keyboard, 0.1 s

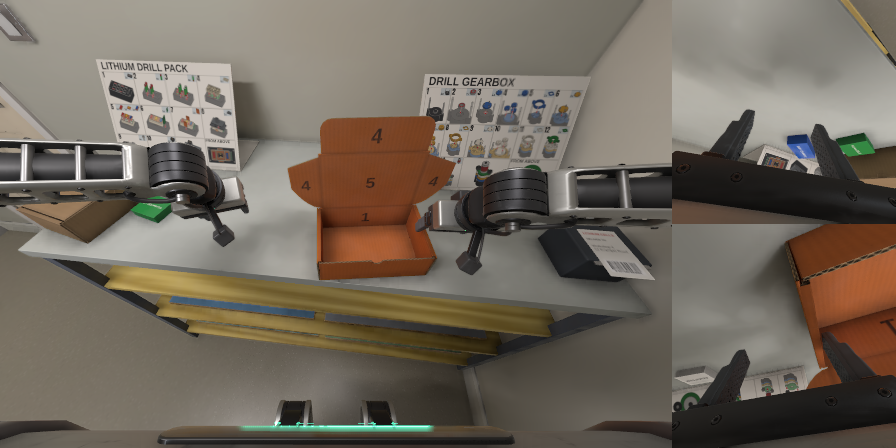R 230 377 307, 3 88 48, -100 0 6, 86. L -243 363 341, -17 87 47, -95 -2 -31, 67. Base. Head 0 50. Camera 1320, 0 77 64, 100 0 0

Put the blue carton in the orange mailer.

R> d24 f4 w11 x1 L> a18 f4 w21 q4
